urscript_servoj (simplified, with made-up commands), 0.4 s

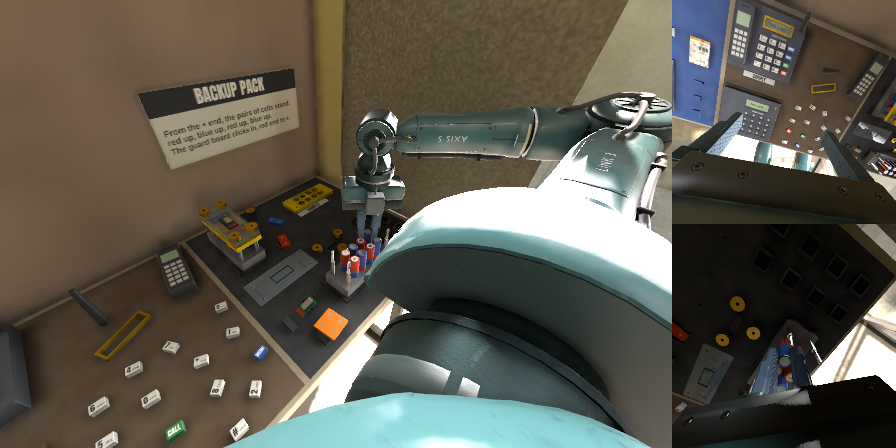R joints 62 106 -64 127 -85 84 -107, 279 -439 79, 0 0 -100, -77 -64 0, 17. L joints 126 25 -103 82 -58 97 -124, 467 104 283, 0 0 -100, 0 -100 0, 110. Torso joints 262. Base. Head -53 39. Camera 81 -68 439, 47 -62 -63, -80 -61 0
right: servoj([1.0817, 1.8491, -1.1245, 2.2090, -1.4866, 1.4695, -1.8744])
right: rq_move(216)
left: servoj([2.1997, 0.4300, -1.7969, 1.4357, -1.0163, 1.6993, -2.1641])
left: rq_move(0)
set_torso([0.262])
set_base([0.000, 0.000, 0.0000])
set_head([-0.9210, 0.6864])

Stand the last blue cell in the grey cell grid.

right: servoj([1.0666, 1.8492, -1.1490, 2.2047, -1.4989, 1.4324, -1.8809])
right: rq_move(234)
left: servoj([2.1992, 0.4292, -1.7971, 1.4346, -1.0164, 1.6996, -2.1644])
set_base([0.000, 0.000, -0.0001])
